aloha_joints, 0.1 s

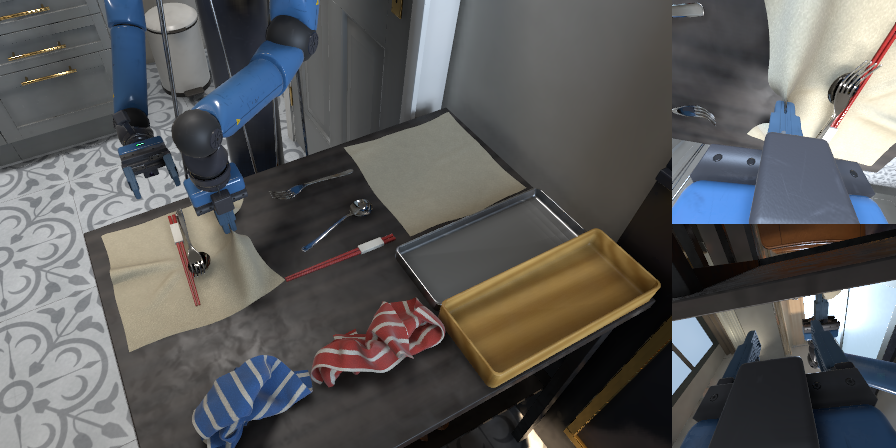R joints -5 -27 76 -35 47 -155, 354 -98 41, 87 50 0, -50 87 0, 70. L joints -22 10 88 -2 -100 51, 461 71 48, -3 5 -100, 49 -87 -5, 2. Torso joints 704. Base. Camera 1092 308 790, -65 -3 -76, -4 100 -1
[-0.381, 0.170, 1.533, -0.031, -1.748, 0.895, 0.02, -0.083, -0.476, 1.323, -0.611, 0.827, -2.700, 0.75, 0.704, 0.000, 0.000, 0.000]

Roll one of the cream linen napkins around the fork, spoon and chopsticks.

[-0.399, 0.201, 1.517, -0.045, -1.785, 0.909, 0.00, -0.083, -0.476, 1.323, -0.611, 0.827, -2.700, 0.75, 0.704, 0.000, 0.000, 0.000]
